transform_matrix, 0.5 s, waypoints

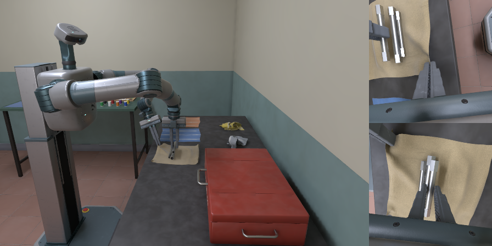R 574 48 52, 0 0 -100, 100 -2 0, 17. L 469 146 22, 35 -31 -88, -93 0 -37, 2. Base. Camera 685 -1274 625, -4 95 -31, 100 4 -1
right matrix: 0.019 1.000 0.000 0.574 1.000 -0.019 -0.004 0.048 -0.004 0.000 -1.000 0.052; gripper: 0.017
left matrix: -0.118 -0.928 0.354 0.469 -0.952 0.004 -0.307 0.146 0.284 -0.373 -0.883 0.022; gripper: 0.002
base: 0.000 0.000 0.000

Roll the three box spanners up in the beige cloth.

right matrix: 0.011 0.980 0.197 0.557 1.000 -0.010 -0.007 0.048 -0.005 0.197 -0.980 0.043; gripper: 0.000
left matrix: -0.118 -0.928 0.354 0.469 -0.951 0.004 -0.308 0.146 0.284 -0.373 -0.883 0.022
